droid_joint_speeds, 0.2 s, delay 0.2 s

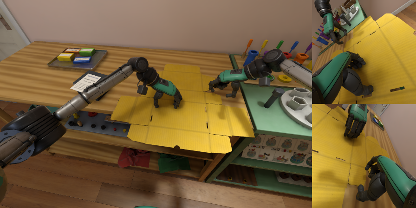R joints 73 35 -71 54 109 -64 -65, 614 -179 896, 2 7 -100, 30 95 7, 31, tips 16 16 111, 15 80 114, 6 44 74, -10 40 66, -21 39 59. L joints 54 28 -51 81 77 -70 -43, 525 47 877, 0 -1 -100, -19 98 -1, 64, tips 15 -6 124, 21 -86 125, 4 -84 125, -12 -87 122, -28 -89 109. Torso joints 283. Base. Head 10 43. Camera 115 14 1336, 66 13 -74, 17 -98 -1

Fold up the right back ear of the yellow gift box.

[-0.06, -0.02, 0.02, -0.05, 0.00, 0.02, -0.07, 0.85, 0.003, 0.020, -0.006, 0.003, -0.023, -0.008, 0.000, 0.000, -0.009, 0.000, -0.001, -0.009, -0.002, 0.000, -0.005, 0.00, 0.00, 0.00, 0.00, 0.00, 0.00, 0.00, 0.35, 0.000, 0.000, 0.000, 0.000, 0.000, 0.000, 0.000, 0.000, 0.000, 0.000, 0.000, 0.000, 0.000, 0.000, 0.000, 0.000, 0.000, 0.000, 0.00, 0.00, 0.00]
